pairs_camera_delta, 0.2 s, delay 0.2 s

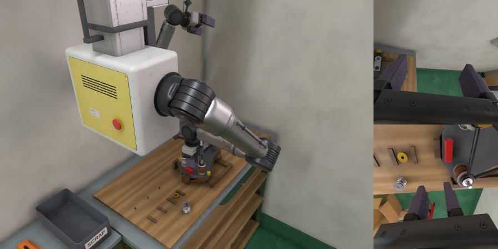R 27 169 1282, 1 86 51, 52 -44 73, 30. L 88 -460 1332, 84 13 53, 54 -8 -84, 94. Base. Camera 972, -1 -86 -51

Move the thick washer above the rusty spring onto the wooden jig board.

R: position x=+39 y=-28 z=+18 rotation rx=+0.2 ry=+15.4 rz=+9.3 | L: position x=+0 y=+0 z=+0
